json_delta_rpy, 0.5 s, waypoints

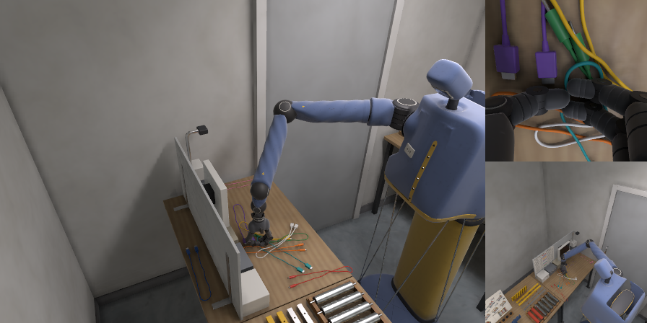R 816 -186 3, 0 2 -100, -100 -5 0, 0, tips 0 -8 159, 15 10 158, -15 6 161. Base. Camera 1190 1034 1389, -20 -80 -56, -97 26 -3

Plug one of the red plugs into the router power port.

{"arm": {"position": {"x": -5.4, "y": 2.6, "z": 59.8}, "rotation": {"roll": 0.0, "pitch": -0.1, "yaw": 0.0}, "thumb": {"thumb_x": 0.0, "thumb_y": 5.7, "thumb_z": -4.1}, "index": {"index_x": 0.0, "index_y": -2.3, "index_z": -1.3}, "middle": {"middle_x": 0.0, "middle_y": -6.9, "middle_z": -3.5}}, "base": {"forward": 0.0, "left": 0.1, "turn_left": 0.0}}
